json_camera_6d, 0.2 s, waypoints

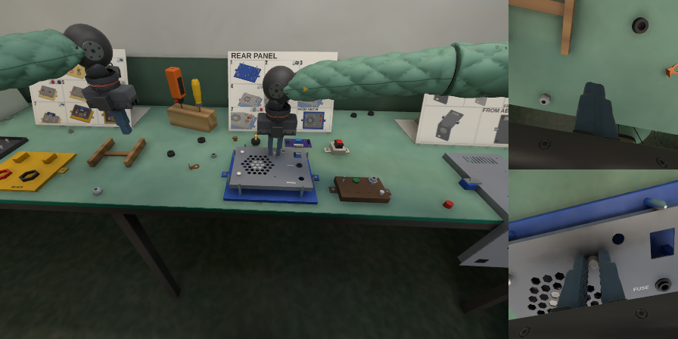R 64 -59 679, 0 75 66, 100 4 -4, 14. L -368 -116 613, 0 75 66, 100 3 -4, 0. Base. Head 3 41. Camera 468, 0 -75 -66
{"right": {"position": [0.064, -0.059, 0.679], "rotation": [0.051, -0.662, 0.748, 0.999, 0.036, -0.036], "gripper": 0.014}, "left": {"position": [-0.368, -0.116, 0.613], "rotation": [0.048, -0.661, 0.749, 0.999, 0.032, -0.036], "gripper": 0.000}, "base": [0.000, 0.000, 0.000], "head": [0.052, 0.716]}

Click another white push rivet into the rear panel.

{"right": {"position": [0.065, -0.058, 0.680], "rotation": [0.052, -0.663, 0.746, 0.999, 0.038, -0.036], "gripper": 0.025}, "left": {"position": [-0.368, -0.116, 0.612], "rotation": [0.048, -0.662, 0.748, 0.999, 0.032, -0.036], "gripper": 0.000}, "base": [0.000, 0.000, 0.000], "head": [0.054, 0.716]}
